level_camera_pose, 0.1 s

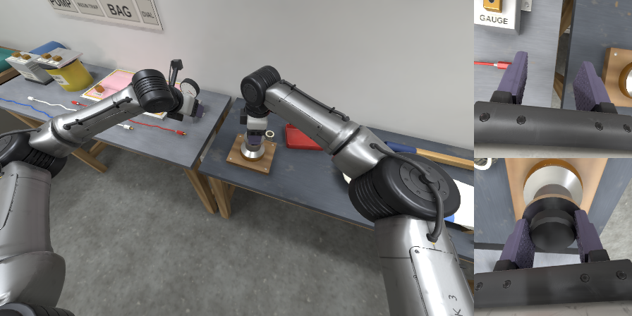R 57 412 356, 0 100 0, -6 0 -100, 49. L -153 375 434, 23 78 58, 93 -1 -36, 56. Base. Head 21 57. Camera 533, 0 84 54, 100 0 0
R514603339500600500494500400049 L462594359523578558593499464056 B500500500 E500500

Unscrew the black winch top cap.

R515603339500600500538499408039 E499500
